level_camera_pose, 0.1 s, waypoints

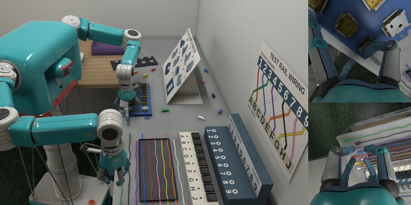R -112 703 581, -1 100 1, 83 0 56, 33, tips 0 -23 123, 22 0 123, 0 23 123, -23 0 123. L -119 846 1128, 2 100 -1, 100 -2 6, 39, tips 0 25 107, 96 0 108, 0 -27 111, -96 0 109. Base. Camera 870, 1 58 82, 100 -2 0
R472676395499600501583500556033t500500500i500500500m500500500r500500500 L470711532502600499600498506039t500500500i500500500m500500500r500500500 B500500500

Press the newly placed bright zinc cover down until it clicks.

R472676395500600501582500557033r501500500 L469713532500600500600500505038t500502504i499500501m500503499r500500501 B499500500
